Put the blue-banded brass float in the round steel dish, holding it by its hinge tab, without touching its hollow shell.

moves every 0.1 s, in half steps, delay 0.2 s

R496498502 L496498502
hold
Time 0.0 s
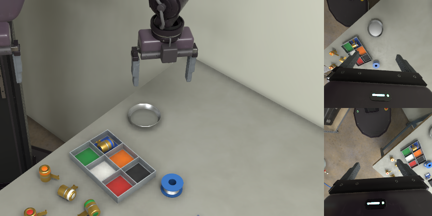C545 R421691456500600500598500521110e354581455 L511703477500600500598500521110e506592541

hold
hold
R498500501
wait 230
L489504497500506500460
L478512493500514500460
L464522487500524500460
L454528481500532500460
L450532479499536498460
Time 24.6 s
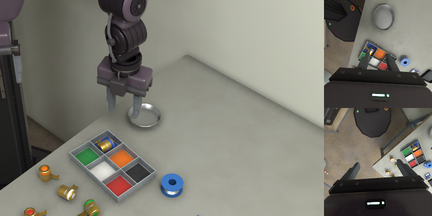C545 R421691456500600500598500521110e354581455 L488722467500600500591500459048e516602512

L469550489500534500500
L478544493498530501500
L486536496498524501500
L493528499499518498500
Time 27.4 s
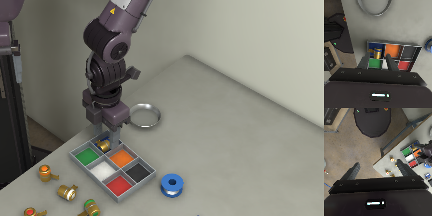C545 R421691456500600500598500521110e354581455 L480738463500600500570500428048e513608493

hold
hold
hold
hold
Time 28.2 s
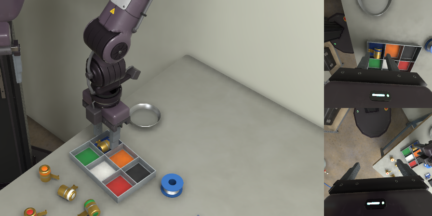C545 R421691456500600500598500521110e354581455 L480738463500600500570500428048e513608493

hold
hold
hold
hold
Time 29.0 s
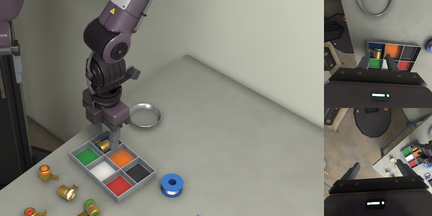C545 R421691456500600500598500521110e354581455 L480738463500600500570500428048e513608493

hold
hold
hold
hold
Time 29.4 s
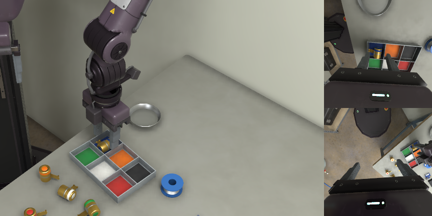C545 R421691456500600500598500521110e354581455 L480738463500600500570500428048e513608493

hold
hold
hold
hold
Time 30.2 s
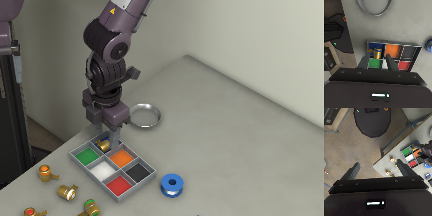C545 R421691456500600500598500521110e354581455 L480738463500600500570500428048e513608493

hold
hold
hold
hold
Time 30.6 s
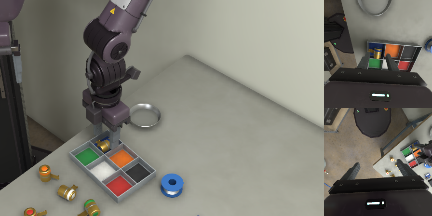C545 R421691456500600500598500521110e354581455 L480738463500600500570500428048e513608493

hold
hold
hold
hold
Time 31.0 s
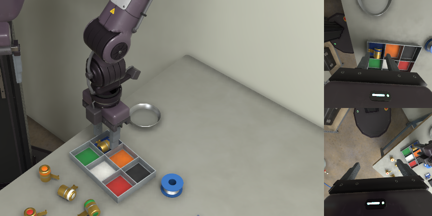C545 R421691456500600500598500521110e354581455 L480738463500600500570500428048e513608493

L498504501
L499512498
L499518498
L498522501
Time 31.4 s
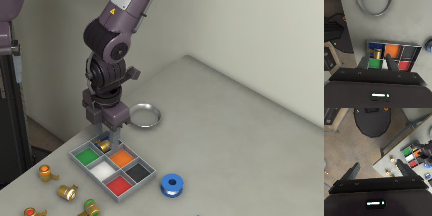C545 R421691456500600500598500521110e354581455 L480739463500600500570500428048e513609492

L498520501
L498516501
L496510502
L496506502
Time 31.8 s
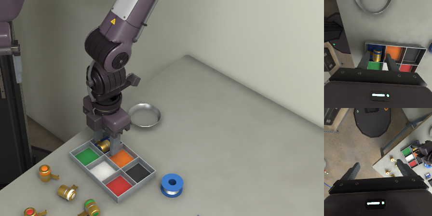C545 R421691456500600500598500521110e354581455 L481744463500600500570500428048e513613489

L498504501
hold
hold
L498500501499500498490
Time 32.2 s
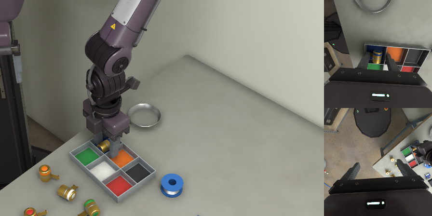C545 R421691456500600500598500521110e354581455 L480746463500600500570501428048e513613488

hold
hold
hold
hold
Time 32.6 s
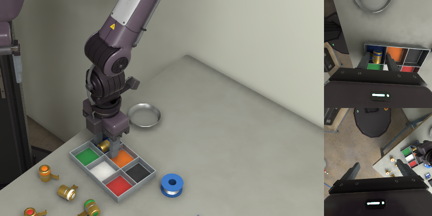C545 R421691456500600500598500521110e354581455 L480746463500600500569500428046e513613488

hold
L499498503
L499488503
L499476503
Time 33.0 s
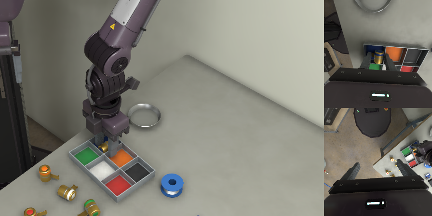C545 R421691456500600500598500521110e354581455 L480746463500600500570500428038e513613488

L496466502
L494462506500502500480
L483476518500516500500e509496522
L472492533500536500500e511510512
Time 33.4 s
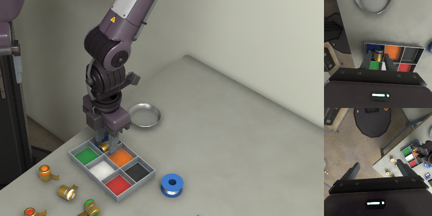C545 R421691456500600500598500521110e354581455 L480740463500600500569500428038e514609492

L479498525500564500500
L491498509500588500500e494498494
L497498499500598500500e499502498
L497498499500602500500e499500498
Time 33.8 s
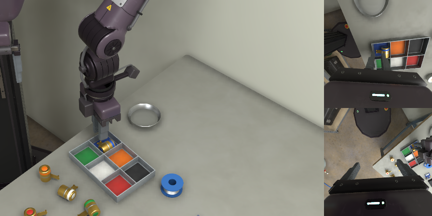C545 R421691456500600500598500521110e354581455 L477738468500600500538500408018e514609494

L498500501500604500500e503504501
L499500503500602500500
L499498503500592500500e498498496
L498498501500576500500e507508505
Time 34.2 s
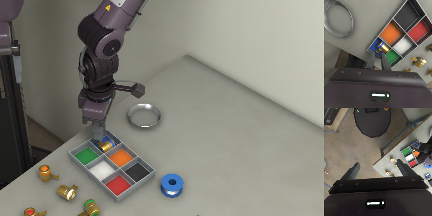C545 R421691456500600500598500521110e354581455 L477739467500600500453500412018e514609493

L498498501498544501500
hold
L496498502499502498500
hold
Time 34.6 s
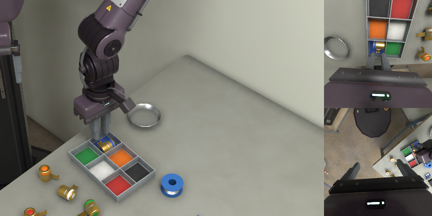C545 R421691456500600500598500521110e354581455 L477738467499600500425499434018e515610495

hold
hold
hold
hold
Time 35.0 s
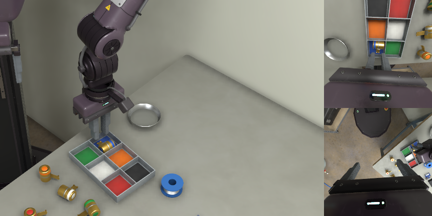C545 R421691456500600500598500521110e354581455 L476738467500600500425500434018e515610494

hold
L498498501
hold
hold
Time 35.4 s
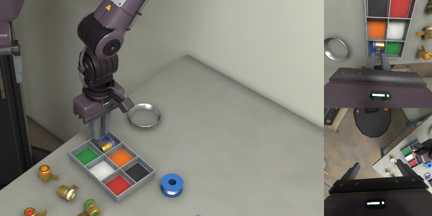C545 R421691456500600500598500521110e354581455 L477738467500600500425500434018e515610494

hold
hold
hold
hold
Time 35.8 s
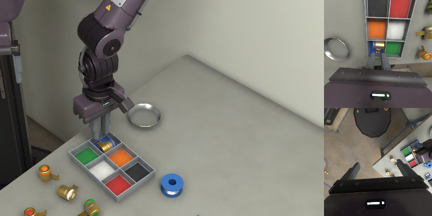C545 R421691456500600500598500521110e354581455 L477738467500600500425500434018e515610494

hold
hold
hold
hold
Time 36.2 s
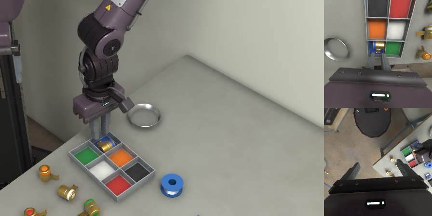C545 R421691456500600500598500521110e354581455 L477738467500600500425500434018e515610494

hold
hold
hold
hold
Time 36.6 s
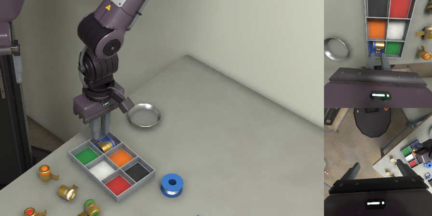C545 R421691456500600500598500521110e354581455 L477738467500600500425500434018e515610494

hold
hold
hold
hold
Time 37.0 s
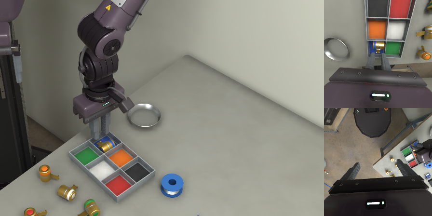C545 R421691456500600500598500521110e354581455 L477738467500600500425500434018e515610494

hold
hold
hold
hold
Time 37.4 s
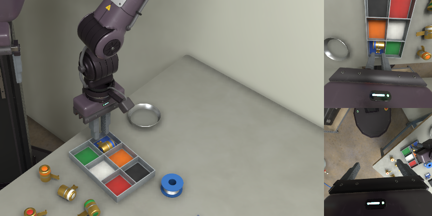C545 R421691456500600500598500521110e354581455 L477738467500600500425500434018e515610494

hold
hold
hold
hold
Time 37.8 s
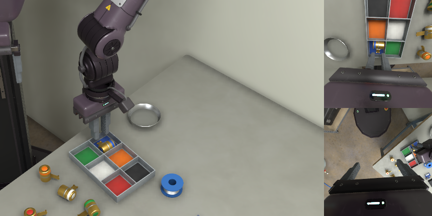C545 R421691456500600500598500521110e354581455 L477738467500600500425500434018e515610494

hold
hold
hold
hold
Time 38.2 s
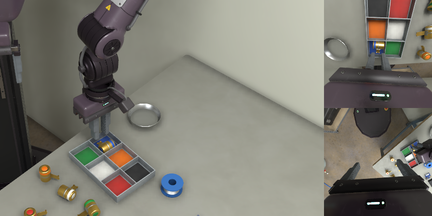C545 R421691456500600500598500521110e354581455 L477738467500600500425500434018e515610494

hold
hold
hold
hold
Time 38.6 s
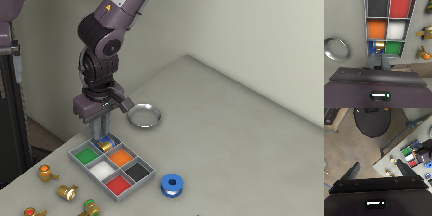C545 R421691456500600500598500521110e354581455 L477738467500600500425500434018e515610494

hold
hold
hold
hold
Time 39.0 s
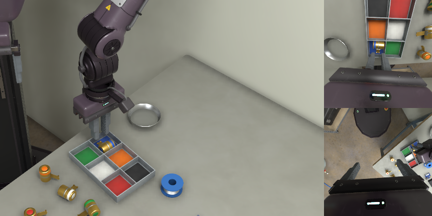C545 R421691456500600500598500521110e354581455 L477738467500600500425500434018e515610494

hold
hold
hold
hold
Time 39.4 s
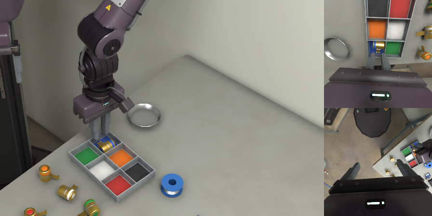C545 R421691456500600500598500521110e354581455 L477738467500600500425500434018e515610494

hold
hold
hold
hold
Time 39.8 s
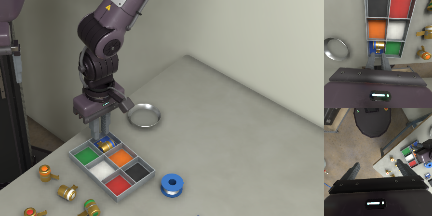C545 R421691456500600500598500521110e354581455 L477738467500600500425500434018e515610494

hold
L499506503500498500500
L499512503
L499518503500498500500
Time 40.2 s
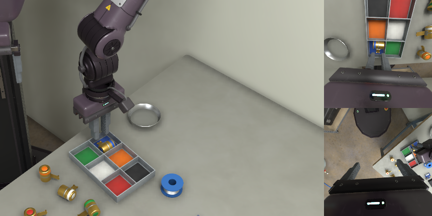C545 R421691456500600500598500521110e354581455 L477738467500600500425500434018e515611494

L499522503
L498522501
L498520501
L496514502
